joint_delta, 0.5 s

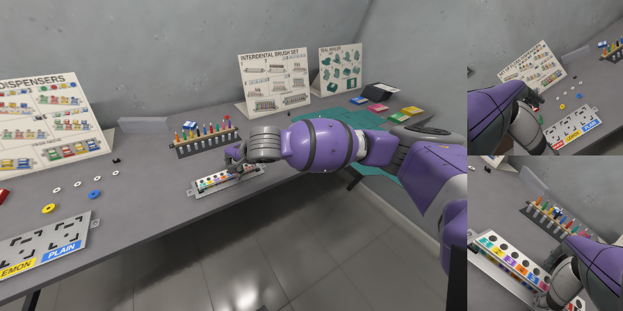R joints 89 61 -72 127 36 -72 65, 494 -183 28, 2 0 -100, 100 7 2, 33, tips 14 20 124, 21 68 126, 4 67 126, -13 66 122. L joints 123 93 -46 125 96 -95 33, 379 358 322, 0 0 -100, -100 0 0, 96, tips 15 12 123, 21 -106 124, 4 -106 125, -13 -107 122. Torso joints 338. Base. Head -25 45. Camera 185 -35 440, 64 -31 -70, -43 -90 0

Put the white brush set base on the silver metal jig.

R531506525520548466487516t500491500i500511500m500512500r500512500 B500500500 E500500
